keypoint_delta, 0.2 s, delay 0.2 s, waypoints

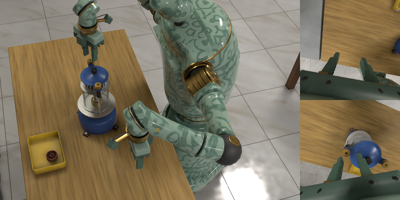R -174 1033 1118, 0 100 0, 75 0 -66, 36. L 10 1090 708, 0 100 1, -31 -1 95, 55. Base. Camera 1361, 4 75 66, 100 -5 0

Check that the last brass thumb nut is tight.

R530490420492500488508500512 L500500500500500500499500500 B500500500
